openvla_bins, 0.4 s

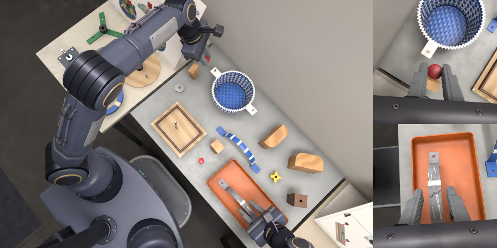R 199 275 865, -38 -26 89, 76 -63 14, 33. L 66 -218 883, 38 33 86, -35 91 -20, 20. Base. Camera 1805, 0 -21 -98

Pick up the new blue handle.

139 103 92 128 128 126 107 128 128 128 128 128 128 0 128 128 128
